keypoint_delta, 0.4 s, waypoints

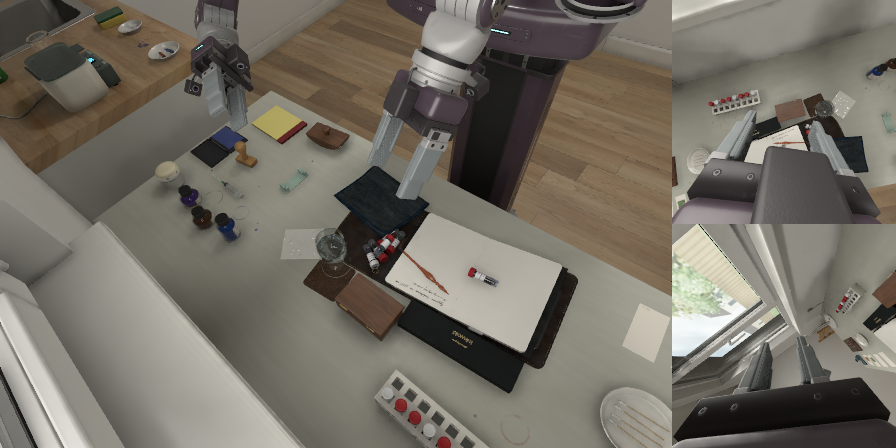R -222 368 490, 20 18 -96, 37 90 24, 36. L 24 395 359, -43 83 -36, -41 18 90, 76. Camera 768, -11 81 58, 99 14 0

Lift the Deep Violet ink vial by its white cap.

R517502520579471526551481516 L482499534528513541514532533
